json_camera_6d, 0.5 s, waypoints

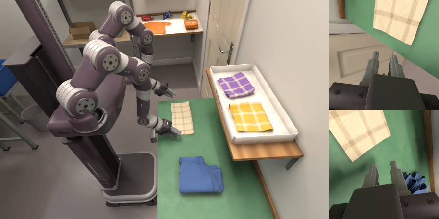R 69 139 1009, 79 44 43, 60 -41 -69, 27. L 56 -102 1241, 81 38 44, -58 56 59, 23. Base. Camera 1653, -7 -68 -73
{"right": {"position": [0.069, 0.139, 1.009], "rotation": [0.132, -0.799, 0.587, 0.600, -0.407, -0.689], "gripper": 0.027}, "left": {"position": [0.056, -0.102, 1.241], "rotation": [0.025, 0.739, -0.673, -0.583, 0.557, 0.591], "gripper": 0.023}, "base": [0.000, 0.000, 0.000]}

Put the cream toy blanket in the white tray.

{"right": {"position": [0.069, 0.108, 1.003], "rotation": [0.397, -0.828, 0.396, 0.596, -0.096, -0.797], "gripper": 0.036}, "left": {"position": [0.051, -0.137, 1.231], "rotation": [0.024, 0.739, -0.674, -0.667, 0.514, 0.540], "gripper": 0.026}, "base": [0.000, 0.000, 0.000]}
